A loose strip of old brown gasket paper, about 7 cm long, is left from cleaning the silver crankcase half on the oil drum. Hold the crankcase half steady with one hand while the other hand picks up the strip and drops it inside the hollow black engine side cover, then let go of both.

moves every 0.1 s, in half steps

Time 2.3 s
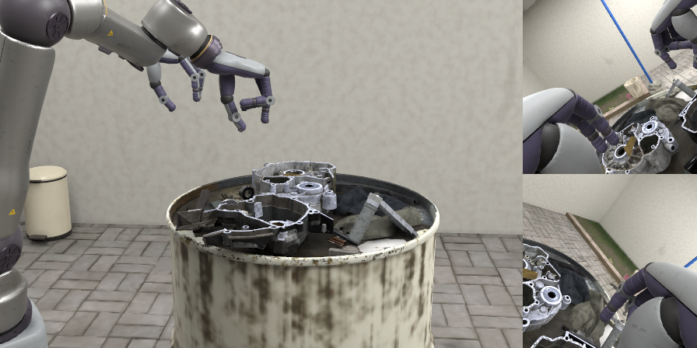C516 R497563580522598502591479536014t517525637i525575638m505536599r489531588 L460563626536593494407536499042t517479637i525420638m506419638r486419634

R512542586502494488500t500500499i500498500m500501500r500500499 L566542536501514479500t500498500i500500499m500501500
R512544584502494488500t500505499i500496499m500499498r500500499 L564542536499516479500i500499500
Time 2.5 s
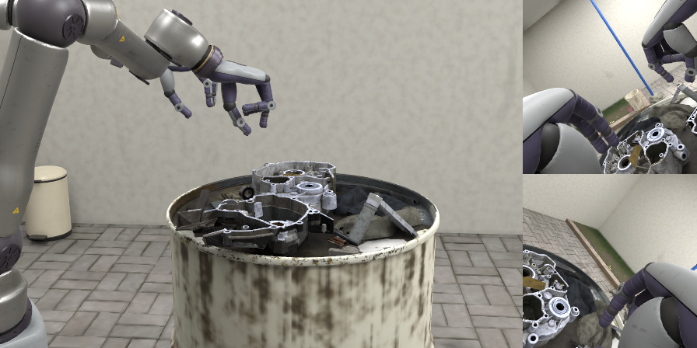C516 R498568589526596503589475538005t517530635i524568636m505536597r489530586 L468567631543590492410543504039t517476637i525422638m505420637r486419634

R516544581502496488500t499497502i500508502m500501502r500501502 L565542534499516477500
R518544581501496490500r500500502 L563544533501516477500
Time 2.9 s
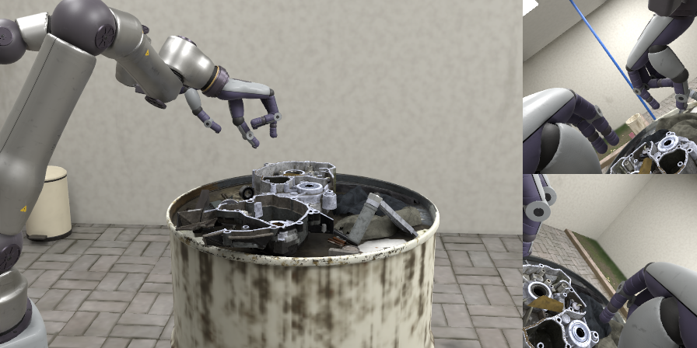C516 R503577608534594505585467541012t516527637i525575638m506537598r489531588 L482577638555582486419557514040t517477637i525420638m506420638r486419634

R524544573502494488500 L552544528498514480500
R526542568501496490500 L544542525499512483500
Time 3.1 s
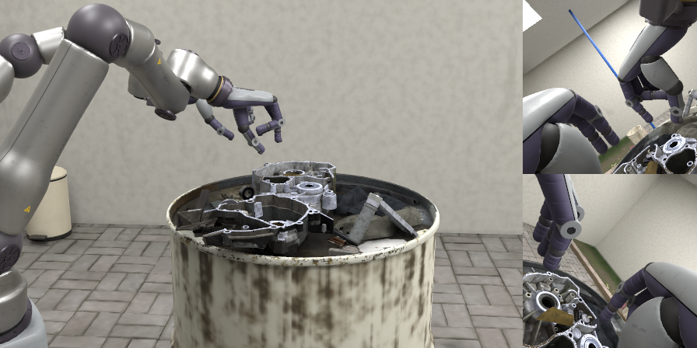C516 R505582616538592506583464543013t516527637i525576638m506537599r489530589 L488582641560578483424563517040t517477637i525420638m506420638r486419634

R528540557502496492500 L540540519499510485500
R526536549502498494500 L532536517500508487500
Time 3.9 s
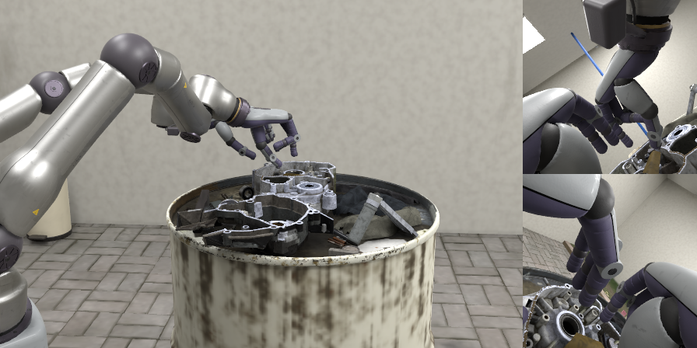C516 R514593631541591507581460543013t516527637i525576638m506537599r489530589 L498593645567570477433571522040t517477637i525420638m506420638r486419634

hold
R500500500 L500502500t500499500i500501500m500501500r500501500
R501506503 L503520499t500494500i500505500m500505500r500506500
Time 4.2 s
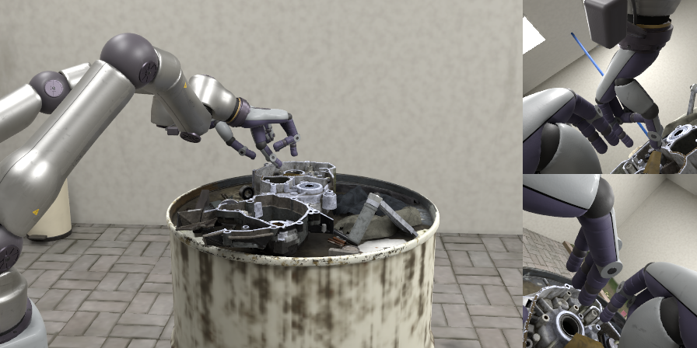C516 R514593631541591507581460543013t516527637i525576638m505537599r489530589 L498594645567570477433571522040t517477637i525421638m506420638r486419634

R503512503 L504542495m500505500
R503520505 L504556493500498500500t500494500i499505500m500505500r500506500
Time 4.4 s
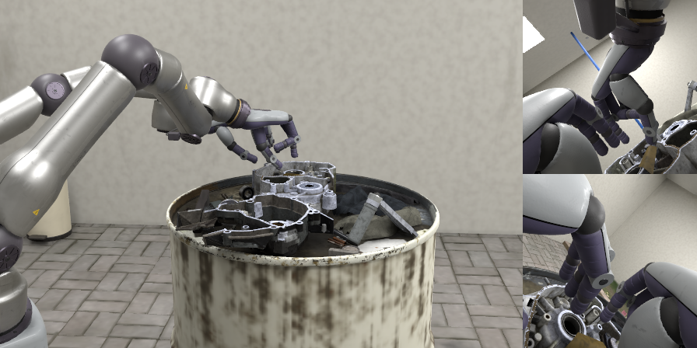C516 R515595632541591507581460543013t516527637i525576638m506537599r489530589 L499598645567570477433571522032t517472637i525424638m506424638r486424634

R504522506 L504556495500496500500t500495500i499505500m500505500r500506500
R504524506 L503546499t500495500i499505500m500505500r500506500
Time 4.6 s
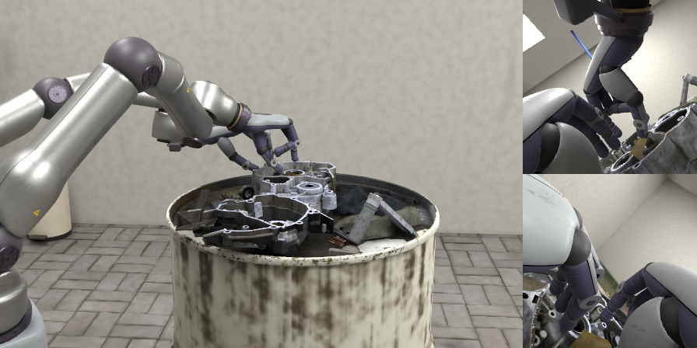C516 R515597632541591507581460543013t516527637i525576638m505537599r489530589 L499604644568570478433571521026t517469637i524427638m505427638r486427634

R504524506500502500500 L501534498t500495500i499505500m500505500r500506500
R504522506 L500518500t500495500i499505500m500505500r500506500
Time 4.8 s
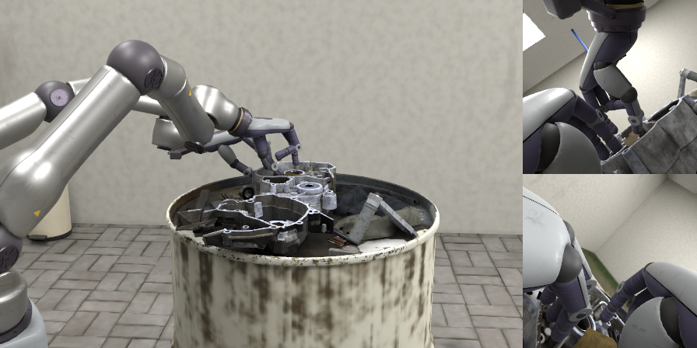C516 R515600633541591507581460543013t516527637i525576638m506537599r489530589 L499608644568570479433571521019t517466637i524431638m505430638r487431634

R507520504 Lt499495500i499506500m500505500r500501500
R506516502 L500506500t499494500i499506500m500505500
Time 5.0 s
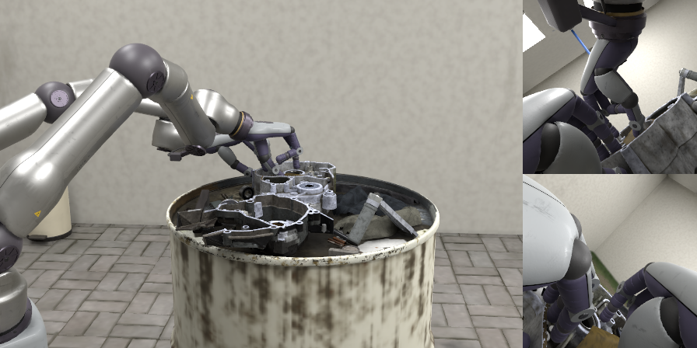C516 R516602634542591507581460543013t516527637i525576638m506537599r489530589 L499608644568570479433571521014t517464637i524434638m506433638r487431635

R503514503 Lt500500499i499506500m500500499
R503510503 Lt500501499i499506500
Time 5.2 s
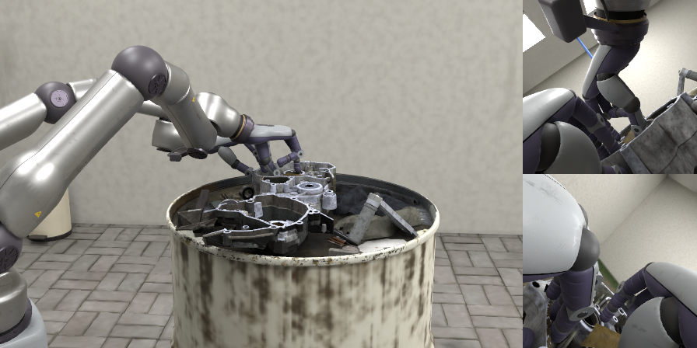C516 R517604634542591507581460543013t516527637i525576638m506537599r489530589 L499608644568570479433571521011t516463637i523437638m506433639r487430634

R504508501 Lt501492498i500503499m500504499
Lt502479494i499509496m500508498r500504499
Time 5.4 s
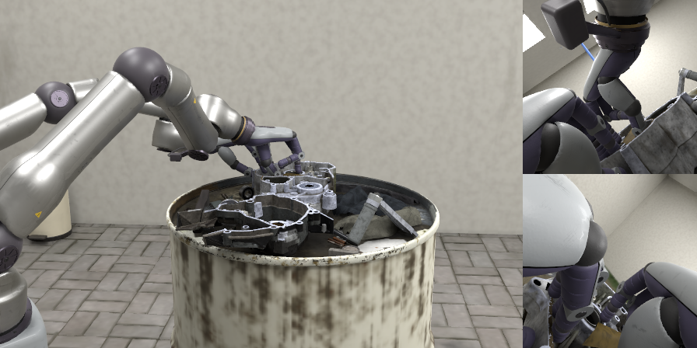C516 R517604634542591507581460543013t516527637i525576638m506537599r489530589 L499608644568570479433571521011t516463637i523439639m505433638r487430634

Lt503469488i499515492m500511496r500506498
Lt504468486i499518492m500512495r501507498
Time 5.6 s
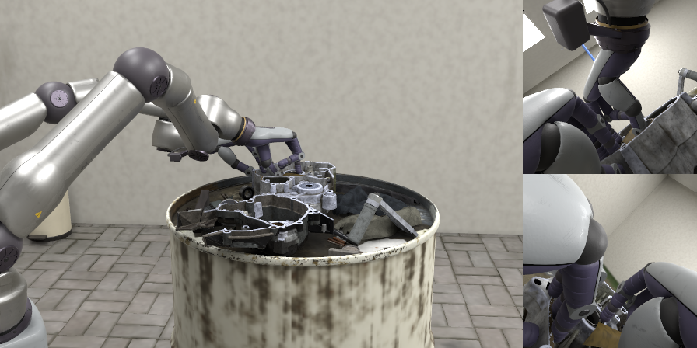C516 R517604634542591507581460543013t516527637i525576638m505537599r489530589 L499608644568570479433571521006t515459636i523439638m505434638r487430634

Lt505470487
Rt500503500i499496500 Lm500512494
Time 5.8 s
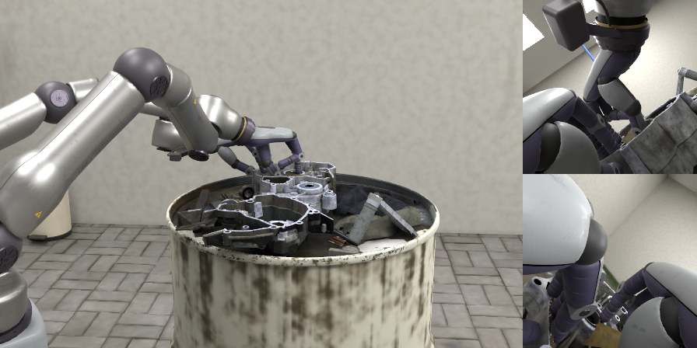C516 R517604634542591507581460543013t516527637i525576638m506537599r489530589 L499608644568571479433571522004t515458636i523439638m506434639r487430634

Rt500505500i499494500 Lt506472487i499518492r501507497
R498498499t500505500i499494500
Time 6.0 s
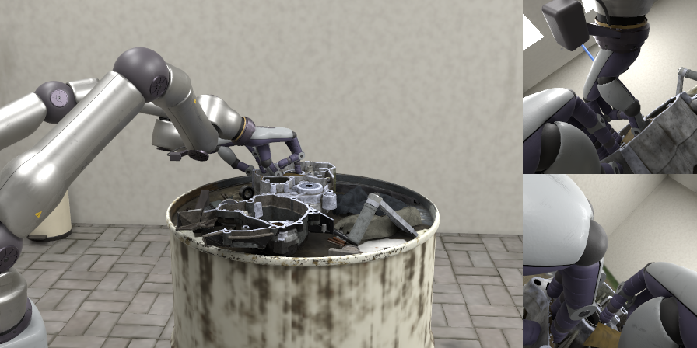C516 R517604634542591507581460543010t516529637i525574639m506537599r489530589 L499608644567571479433571522004t515457636i523439638m506434639r487431634

R496498499t500505500i499492499
R498498499t500504500i499492499 Lr500506498
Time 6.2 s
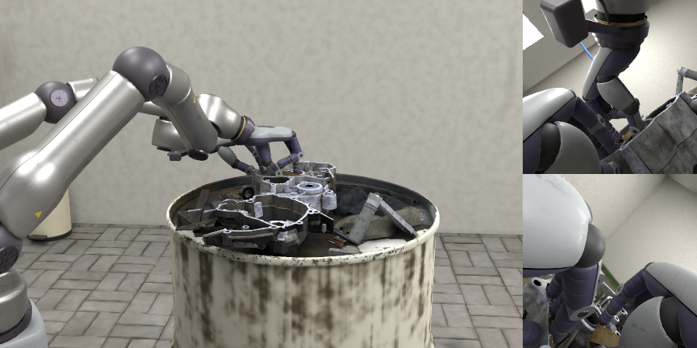C516 R517604634542591507581460543006t516532637i524571639m505537599r489530589 L499608644567571479433571522004t515457636i523439638m505434638r487431634

R498496499t500504500i499493499
Rt500504500i499494500
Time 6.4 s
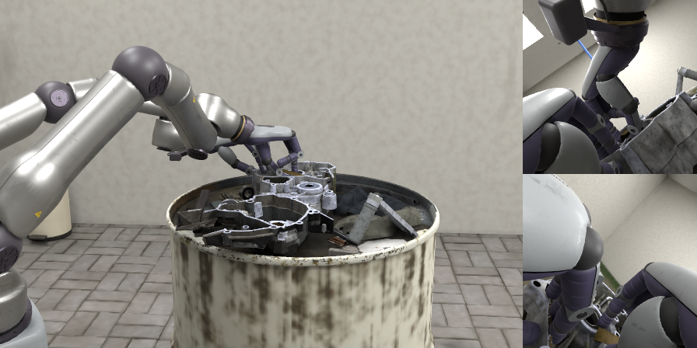C516 R516603634542591507581460543000t517535637i524566638m506537599r489530589 L499608644567571479433570522004t515457636i523439638m506434638r487431634

R496496499t500504500i500495500
R497496497t500505500i500495500
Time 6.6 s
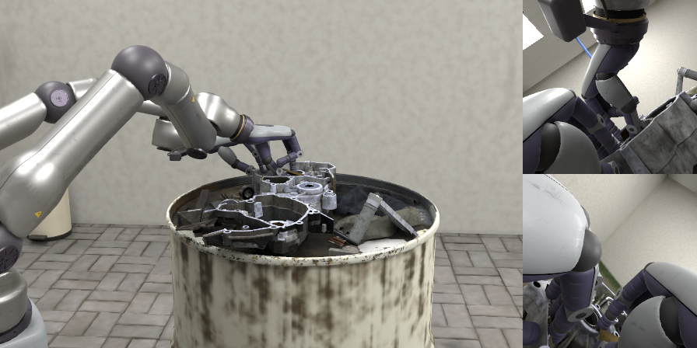C516 R516603634542591507581460543000t517537637i523563638m506537599r489530589 L499608644567571479433570522004t515457636i523439638m506434638r487431634

Rt500505500i500494500
R498498499t500506500i500495500
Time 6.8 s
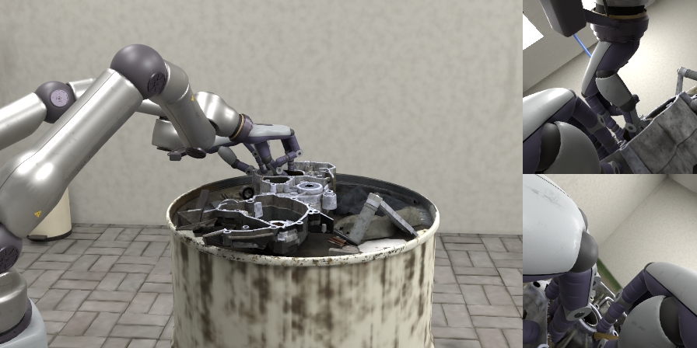C516 R516603633542591507581460543000t517538637i523559638m506537599r489530589 L499608644567571479433570522004t515457636i523439638m506434638r487431634

R498498499t499507499i499494499 Lt507473488i498519491m500513494r500505498
R498498499t499508499i499494498
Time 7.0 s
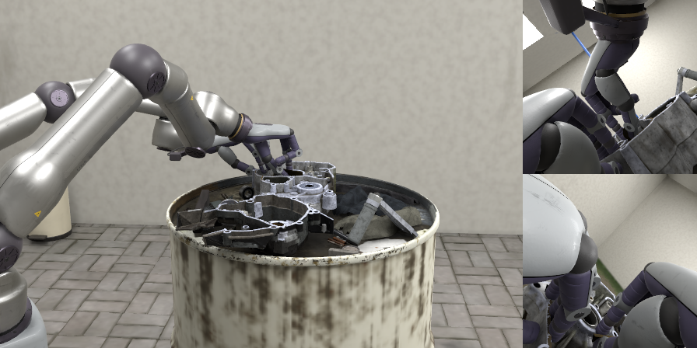C516 R515602633542591507581460543000t518540638i523557638m506537600r489530589 L499608644567571479433570522004t515457636i523439638m506434638r487430633

R498498499
R498498499t499508499
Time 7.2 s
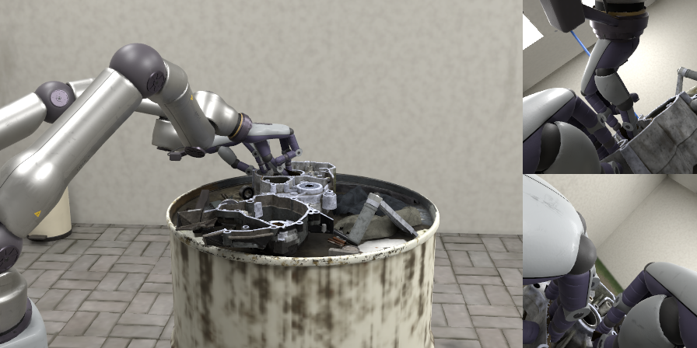C516 R515602633542591507581460543000t518541638i523556638m506537600r489530589 L499608644567571479432570522004t515457636i523439638m506434639r487430633

R499492497t499508499
R499482497t499509499
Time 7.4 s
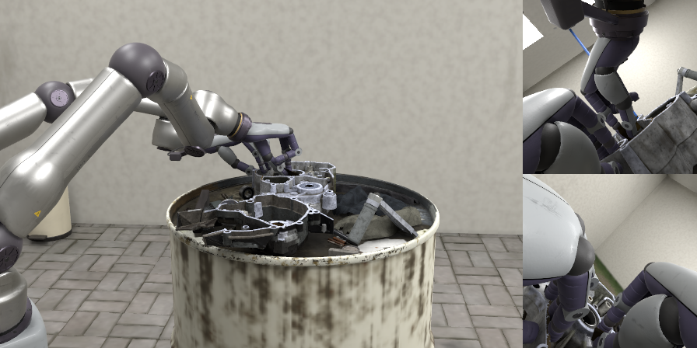C516 R515601633541591507581460543000t518542638i523557638m506538600r489530589 L499608644567571479432570522004t515457636i523439638m505434639r487430633

R496472494t499511496i499492497m500498498r500500499
R493464489t501524490i498479491m500498495r500499496
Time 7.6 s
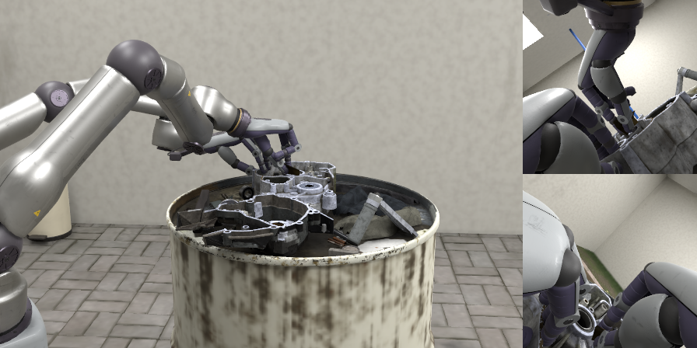C516 R515598632542591507581460543000t518543639i523557638m505538600r489530588 L499608644567571479432570522004t515457636i523439638m505434639r487430633

R490464484t503535484i498468483r500498495
R490468484t503537482i497467481m500498495r500499495 Lt508473488m500513493
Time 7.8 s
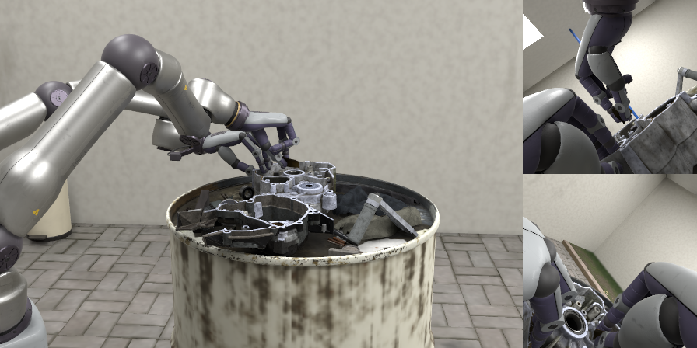C516 R514594631542591507581460543000t517544638i523556638m505537598r489529585 L499608644567571479432570522004t515457636i523439638m505434639r487430633

R494482492m500498495r500499495
Rr500499495
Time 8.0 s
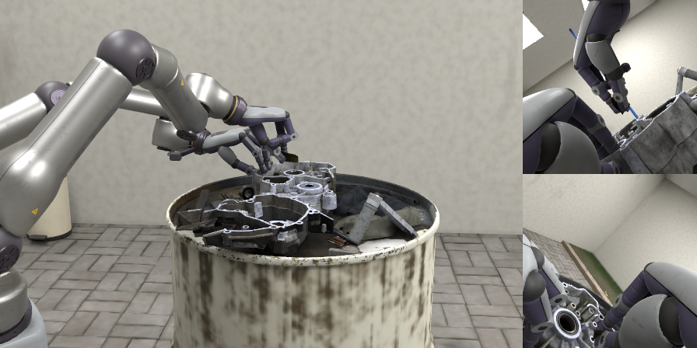C516 R513592630542591507581460543000t517544638i523556638m505537598r489529583 L499608644567571479432570522004t515457636i523439638m505434638r487430633

Rm500498495r500499495
Rr500499495
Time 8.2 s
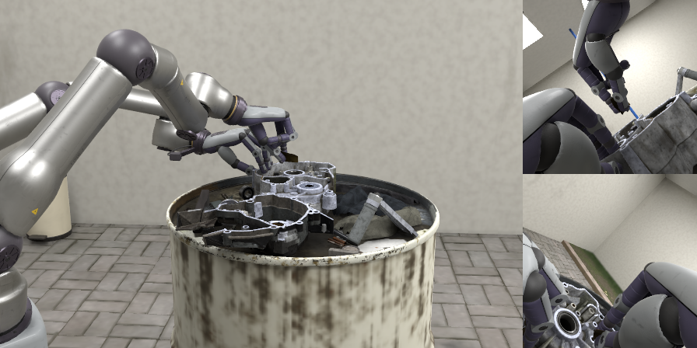C516 R513592630541591507581460543000t517544638i523556638m505537597r489528578 L499608644567571479432570522004t515457636i523439638m505434638r487430633

R501500496m500498495r500499495
R501496479501506503500r500499495
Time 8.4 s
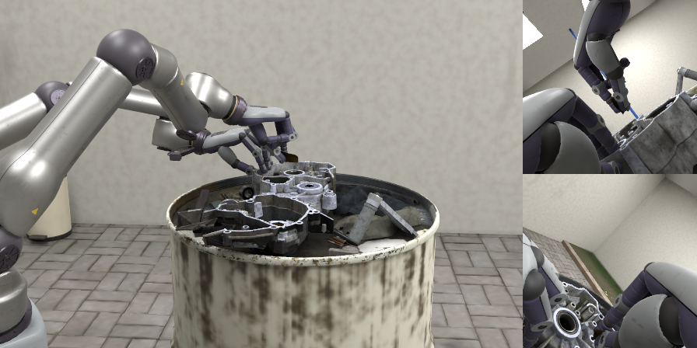C516 R513592629541591507581460542000t517544638i523556638m506537597r489527575 L499608644567571479432570522004t515457636i523439638m505434638r487430633

R499490458502512507500m500498495r500500496
R498484434503520509500r500501497 Lt509473488r500504499
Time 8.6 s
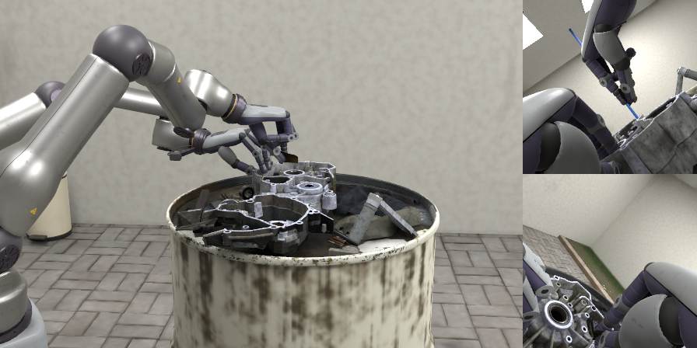C516 R513591623539592505585462537000t517544638i523556638m506537596r489527572 L499608644567571479432570522004t515457636i523439638m506434638r487430633

R498484417503524511500m500498495r500501498
R497486406502526513500m500498495
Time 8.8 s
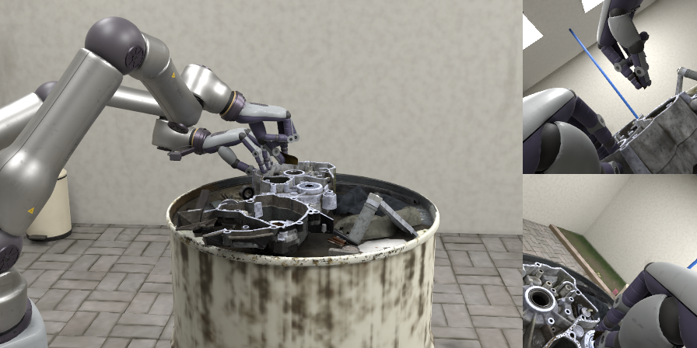C516 R512589613535594503589465528000t516545638i523555638m505537595r489528571 L499608644567571479432570522004t515457636i523439638m506434638r487430633

R497490400501528515500m500498495
R498494398503530518500m500498495
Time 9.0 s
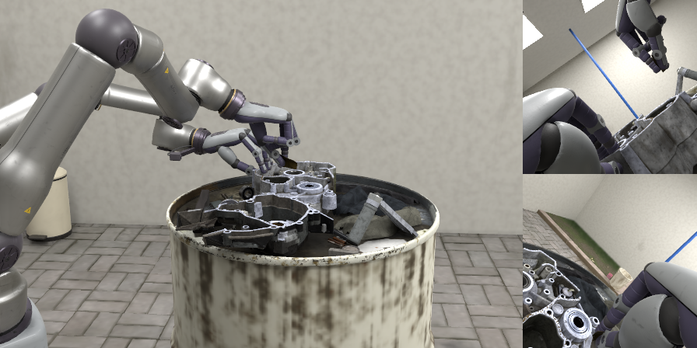C516 R511588602530595501594471518000t516545637i523555638m506537594r489528571 L499608644567571479432570522004t515457636i523439638m505434638r487430633

R498498398503530516500
R498504396501530515500m500498495
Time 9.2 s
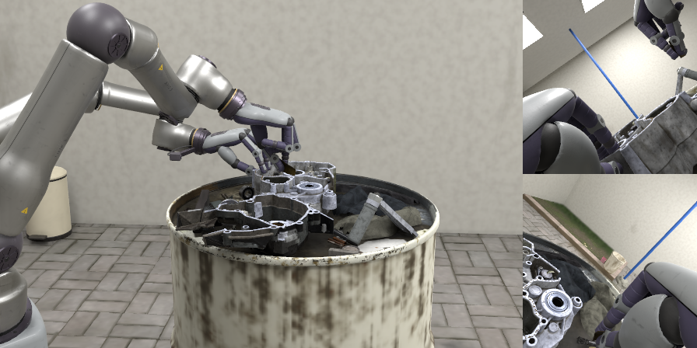C516 R511588590524597500597476507000t516545637i523555638m505537594r489528571 L499608644567571479432570522004t515457636i523439638m506434638r487430633

R498510396501530515500
R496518402503528516500
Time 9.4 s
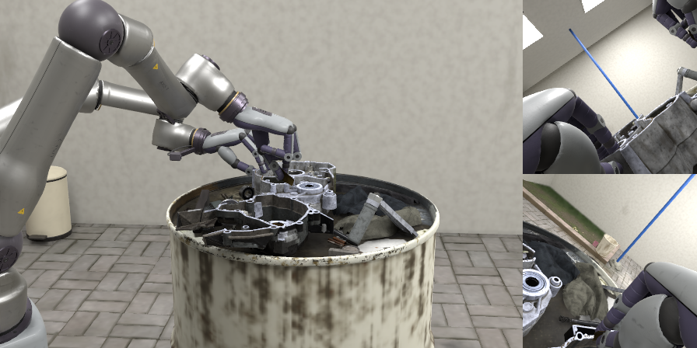C516 R510590579518598499598482496000t516546637i523555638m505537594r489528571 L499608644567571479432570522004t515457636i523439638m506434638r487430633

R497524406503528516500 Lt510473488i498520491m500514493
R499532420502526513500
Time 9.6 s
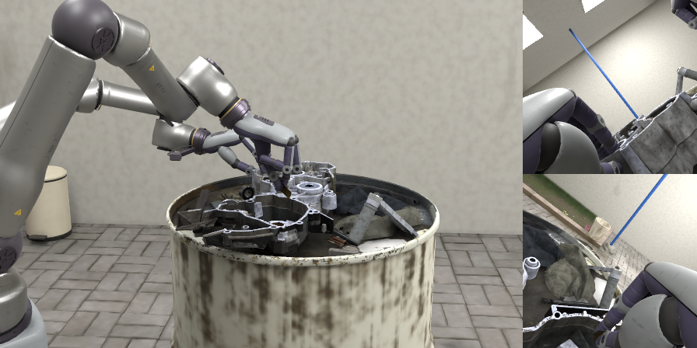C516 R510593569513599499598487485000t516546637i523555638m505537594r489528571 L499608644567571479432570522004t515457636i523439638m506434638r487430633

R500540437501522511500
R499544451499516508500
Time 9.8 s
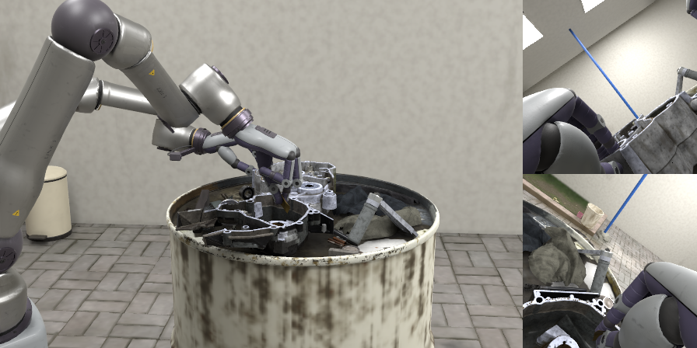C516 R509598562509600498597491478000t516546637i523555638m506537594r489528571 L499608644567571479432570522004t515457636i523439638m505434638r487430633

R498544468500510506500
R499538483
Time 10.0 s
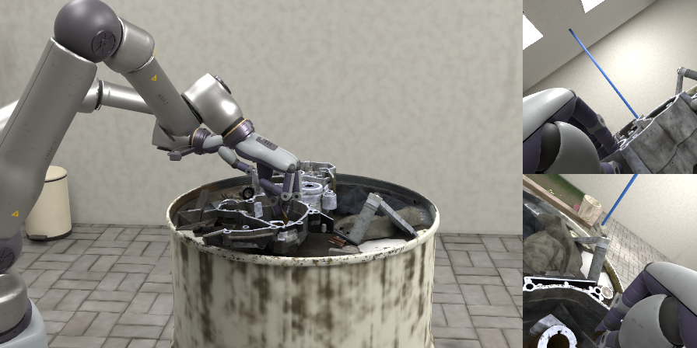C516 R509602559507600499597493475000t516546637i523555638m506537594r489528571 L499608644567571479432570522004t515457636i523439638m505434638r487430633

R500532494
R501518498
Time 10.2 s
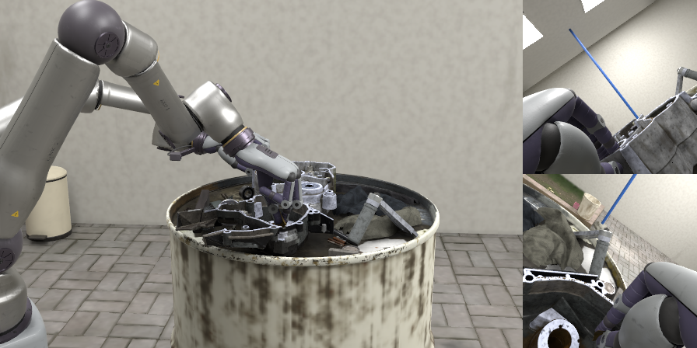C516 R509605559507600498597493475000t516546637i523555638m505537594r489528571 L499608644567571479432570522004t515457636i523439638m506434638r487430633

R500506500
R500500500500502500500 Lt511474488
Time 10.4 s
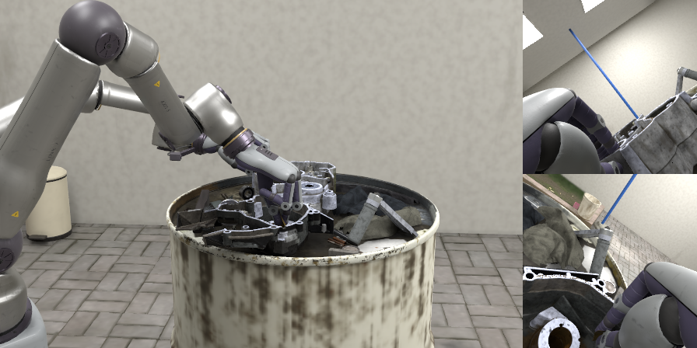C516 R509606559507600498597493475000t516546637i523555638m505537594r489528571 L499608644567571479432570522004t515457636i523439638m506434638r487430633

Rm500498495
hold
Rt505534484m500499496
R499500502t503523490i498479489m500498497r500500504
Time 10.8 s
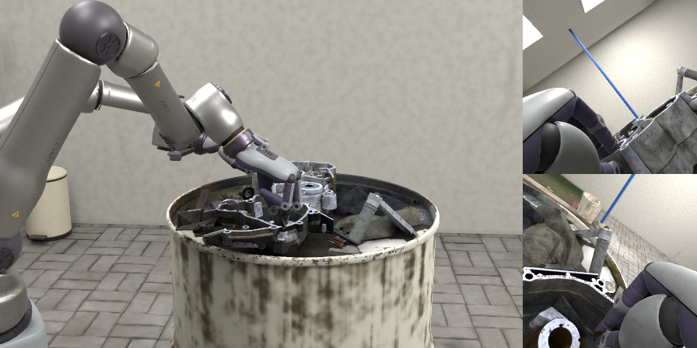C516 R509606559507600498596493474000t516546637i523555638m505537594r489528571 L499608644567571479432570522004t515457636i523439638m506434638r487430633

R497498501t501501497i500499497m500499501r500501510
R496498501t501486500i502514500m500499504r500503512
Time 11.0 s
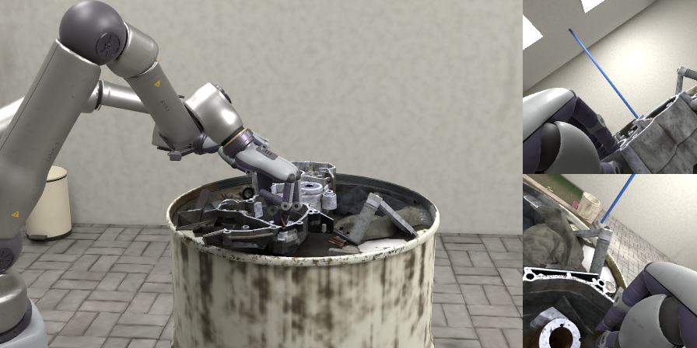C516 R509605559507600498596493474000t516546637i523556638m506536594r489528575 L499608644567571479432570522004t515457636i523439638m505434638r487430633

Rt501483500i502517500m500500504r500502510
R497500501t499483501i501516501m500501503r500501508
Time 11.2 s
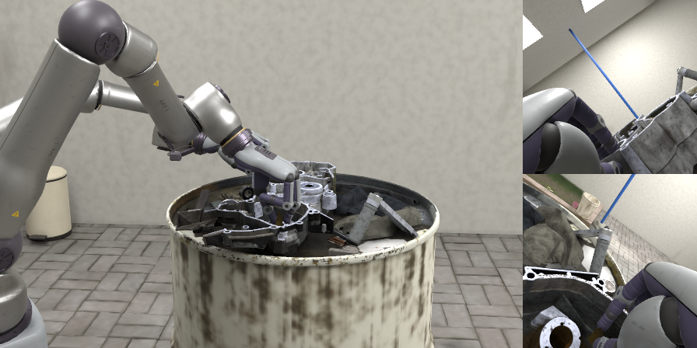C516 R508605559507600498596493474000t518536637i524567638m506536597r489530583 L499608644567571479432570522004t515457636i523439638m506434638r487430633

R497498501t499494500i501506500m500501502
R496498501i500499500
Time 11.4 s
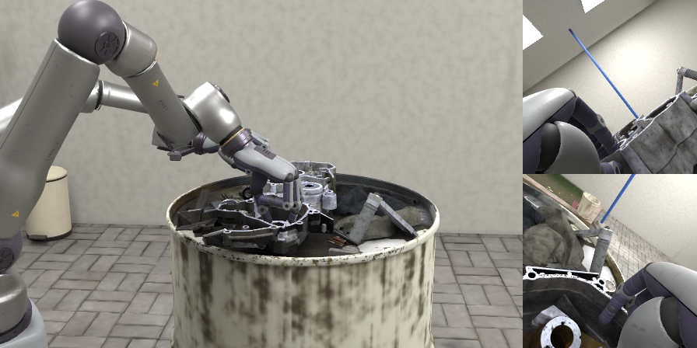C516 R508605559507600498596493474010t517529637i525574638m506536598r489530587 L499608644567571479432570522004t515457636i523439638m505434638r487430633

Ri500498500
Rt500501500
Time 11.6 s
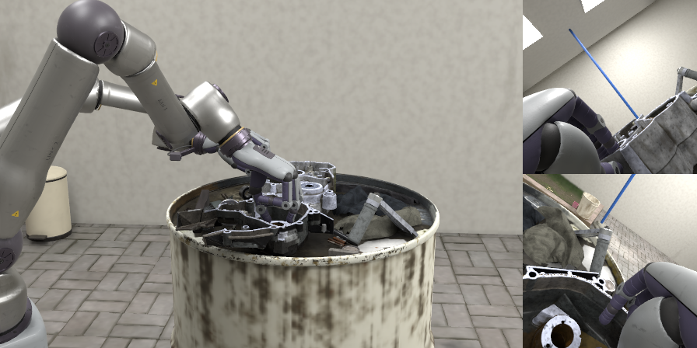C516 R508605559507600498596493474009t517529637i524572638m506537599r489530588 L499608644567571479432570522004t515457636i523439638m505434638r487430633

Lt512474489i498520490m500515492r500504499
hold
R499500502
